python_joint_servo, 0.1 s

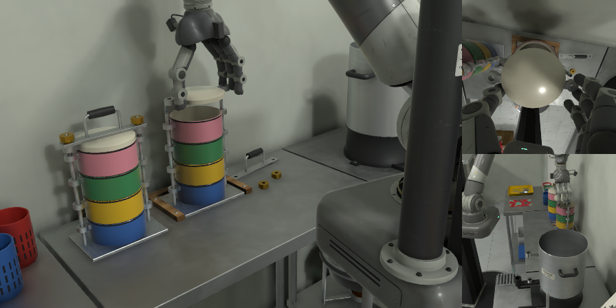R joints -69 31 -66 94 1 87 45, 563 181 274, 2 -5 -100, 33 -94 6, 130, tips 0 -76 177, 30 75 178, 0 77 178, -30 66 180. Torso joints 673. Camera -450 570 559, 85 -37 -38, -41 -91 -4
arm.servo_j([-1.212, 0.543, -1.152, 1.637, 0.011, 1.521, 0.778])
arm.gripper.move(0.130)
arm.move_thumb(0.000, -0.076, 0.177)
arm.move_index(0.030, 0.075, 0.178)
arm.move_middle(0.000, 0.077, 0.178)
arm.move_ring(-0.030, 0.066, 0.180)
torso.move(0.673)

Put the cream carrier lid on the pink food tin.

arm.servo_j([-1.202, 0.551, -1.148, 1.626, 0.017, 1.521, 0.780])
arm.gripper.move(0.115)
arm.move_thumb(0.000, -0.062, 0.178)
arm.move_index(0.030, 0.063, 0.180)
arm.move_middle(0.000, 0.065, 0.180)
